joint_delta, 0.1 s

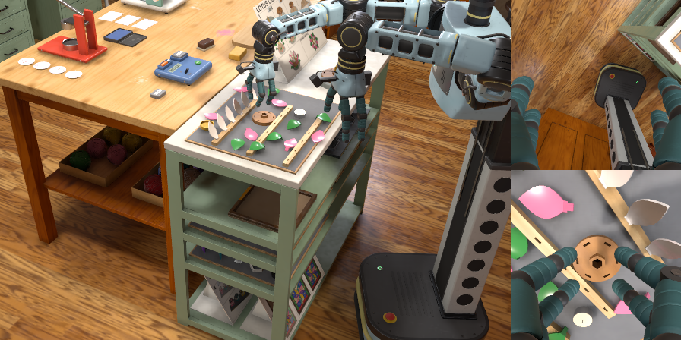R joints 87 19 -96 50 -88 80 -87, 626 -159 955, 5 3 -100, 47 -88 -1, 34, tips 19 -25 131, 19 25 131, -19 25 131, -19 -25 131. L joints -14 127 25 100 -53 90 -53, 431 350 1189, 0 0 -100, 24 -97 0, 112, tips 19 66 131, 19 -66 131, -19 -66 131, -19 66 131. Torso joints 740. Base. Camera 632 1559 1918, 0 -81 -59, -100 -2 3

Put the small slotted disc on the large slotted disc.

R489495497494492480499501t500499500i500500500m500500500r500500500 L500500500500501500500500 B500500500
